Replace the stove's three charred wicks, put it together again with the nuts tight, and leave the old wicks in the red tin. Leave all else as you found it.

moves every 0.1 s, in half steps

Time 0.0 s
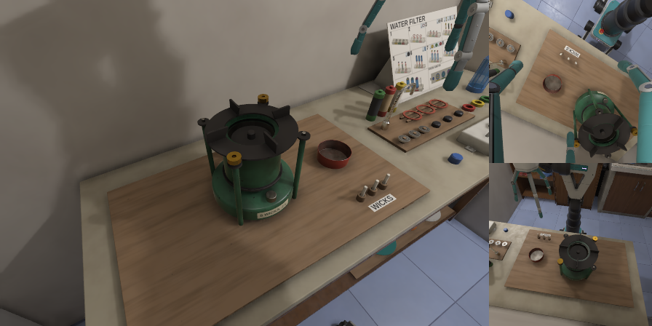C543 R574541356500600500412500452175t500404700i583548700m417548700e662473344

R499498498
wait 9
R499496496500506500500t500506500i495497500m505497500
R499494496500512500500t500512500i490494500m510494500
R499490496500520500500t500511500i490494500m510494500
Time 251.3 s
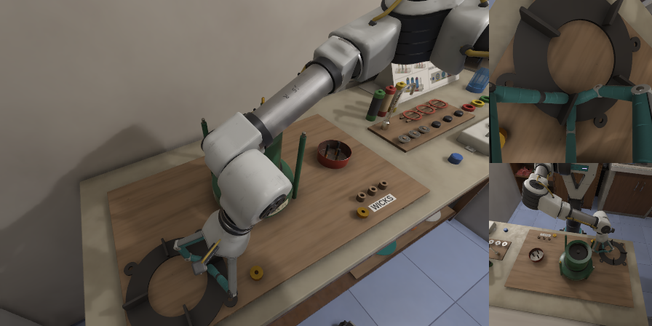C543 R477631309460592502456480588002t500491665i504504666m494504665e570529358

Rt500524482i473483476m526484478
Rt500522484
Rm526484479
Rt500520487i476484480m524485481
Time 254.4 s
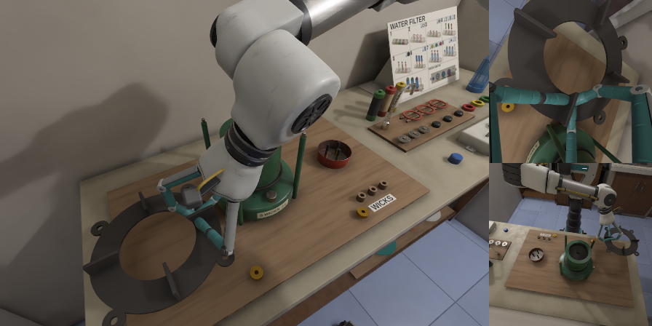C543 R478589311450586504463474589000t500492664i504504666m495504666e583506361

R535396550501502502500
R548412567
R558438584
R564464595
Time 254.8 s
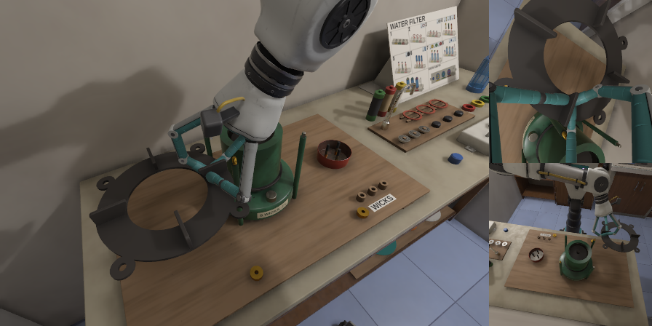C543 R485574322449586505464473589000t500492664i504504666m496504666e597499365

R568484603500502500500
R568494603
R568496603e606528523
R569498601
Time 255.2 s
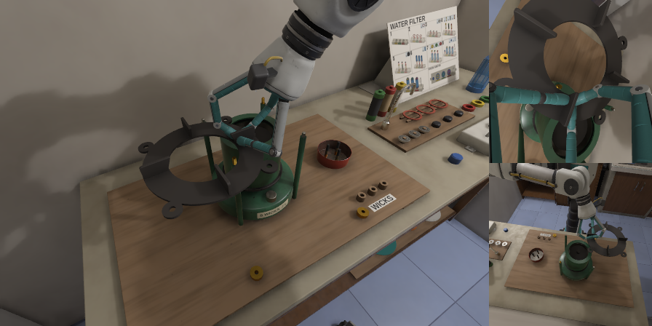C543 R497572341449586505464473589000t500492664i504504666m496504666e616504370

R570496603
R570498603502502500500
R569496601
R564498593
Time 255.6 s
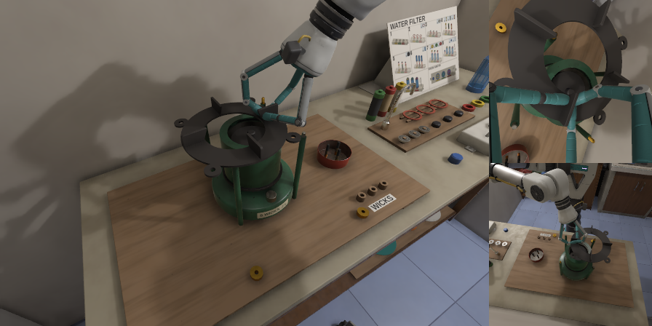C543 R509572359449586506465473590000t500492664i504504666m496504666e633510372

R549508571
R530518546500502500500e544518498
R514516520e519510498
hold
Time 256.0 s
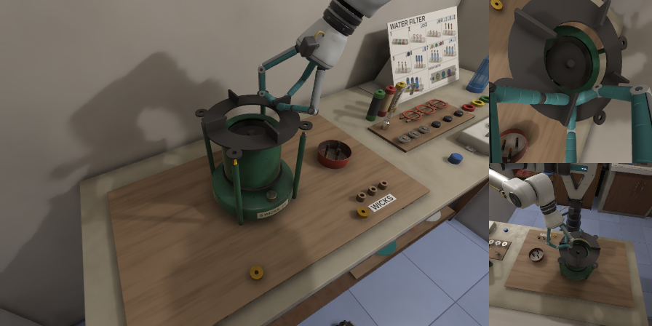C543 R516575370449586507465473590000t500492664i504504666m496504666e641513372

hold
hold
hold
R499500496499500504500
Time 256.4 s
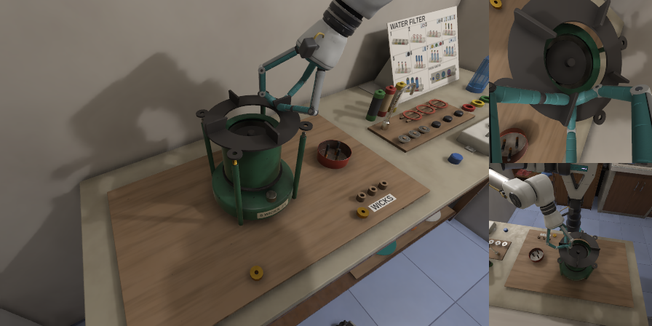C543 R516575370450586507466472590000t500492664i504504666m496504666e641513372

R499504496
R501506496501500504500
R501506496
R499508496500500502500
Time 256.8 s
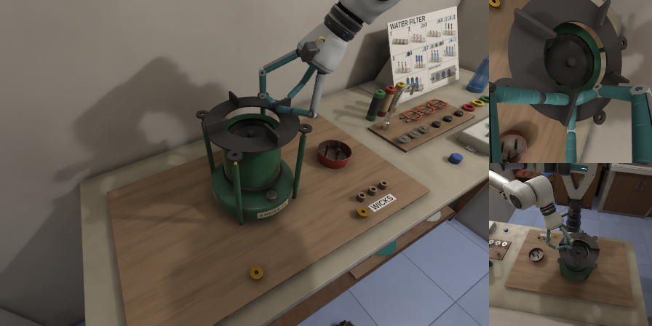C543 R516576370448585507466471590000t500492664i504504666m496504666e642514372

R499508496
R499510498
R500512498
R500514498
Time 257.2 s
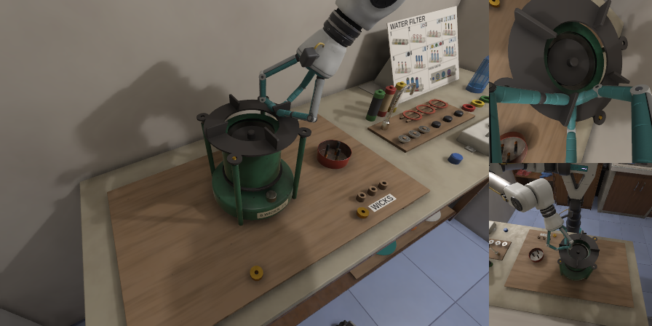C543 R516579370448585507466472590000t500492664i504504666m496504666e642515372

R499512496
R499508496
R499504496
hold
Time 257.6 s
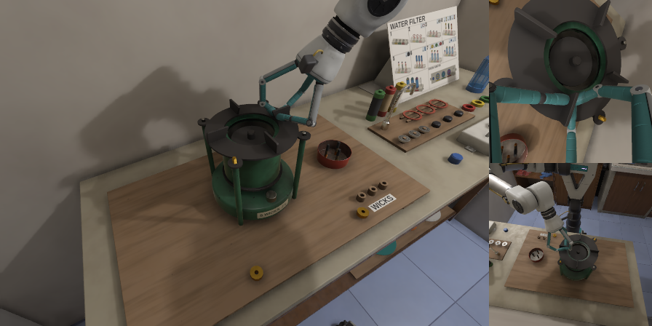C543 R516581370448585507466472590000t500492664i504504666m496504666e642516372

hold
Rt500519487i477484480m522485481
Rt500509494i489492490m510492491
R499496498t500495501i505501499m495501499
Rt500491504i511505502m489504502
R499494496t500490504i512505502
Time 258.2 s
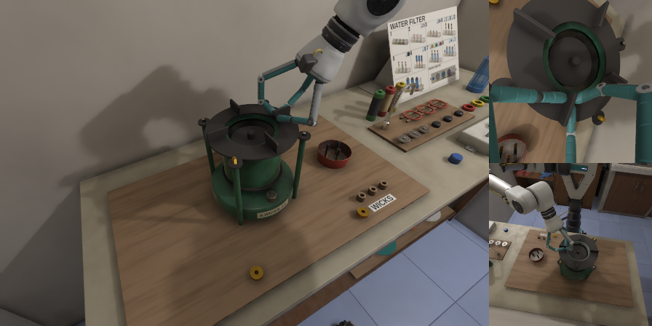C543 R516580370448585507466472590014t500486666i511507667m489507666e642516372

R501494496t500492504m491504503
Rt500494502i502501500m494503502
hold
hold
Rt500499500i499499499m499500500
